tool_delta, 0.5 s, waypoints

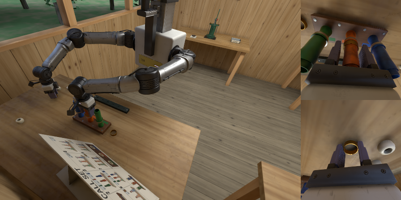R -627 671 752, 0 100 1, -32 0 95, 34. L -309 593 539, 0 100 1, -90 0 43, 47. Base. Camera 692, 4 67 74, 100 -6 0

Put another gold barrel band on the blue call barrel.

R493491465500500500494 L500500462500500500500 B500500500
